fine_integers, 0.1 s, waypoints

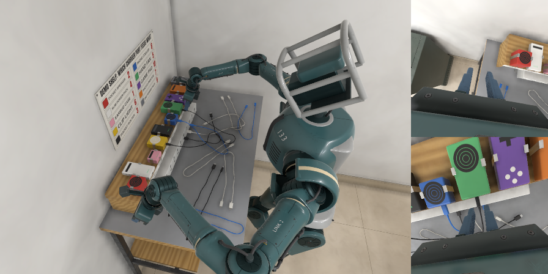R 578 -383 163, 26 -1 -97, -3 -100 1, 21. L 535 323 279, 52 0 -86, 0 -100 0, 30. Base. Camera 218 692 1060, 17 -69 -71, -97 -23 -1
57794,-38314,16264,31037,-446,4112,2144,53461,32291,27860,-30258,-28,-8434,2998,0,0,0

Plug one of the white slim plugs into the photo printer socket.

55823,-38427,17592,30829,-568,5302,2144,53350,32231,27946,-30261,-35,-8326,2997,30,-1,7
